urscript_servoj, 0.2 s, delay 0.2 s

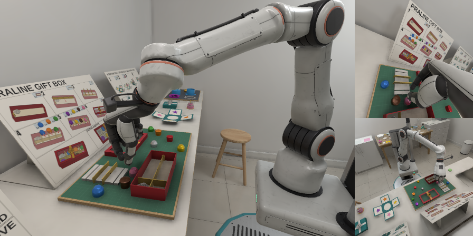R joints -42 13 98 -59 66 62, 577 315 78, 1 -3 -100, 95 -32 2, 0, tips 21 51 177, 23 81 178, 8 62 106, -14 57 94, -30 55 85. Torso joints 323. Base. Camera 280 673 358, 34 -88 -33, -93 -37 3
servoj([-0.7334, 0.2227, 1.7183, -1.0271, 1.1567, 1.0734])
rq_move(255)
set_thumb([0.021, 0.051, 0.177])
set_index([0.023, 0.081, 0.178])
set_middle([0.008, 0.062, 0.106])
set_ring([-0.014, 0.057, 0.094])
set_little([-0.030, 0.055, 0.085])
set_torso([0.323])
set_base([0.000, 0.000, 0.0000])

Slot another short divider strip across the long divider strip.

servoj([-0.6155, 0.2106, 1.7522, -0.7870, 0.8237, 0.7631])
set_index([0.023, 0.082, 0.178])
set_little([-0.030, 0.055, 0.084])
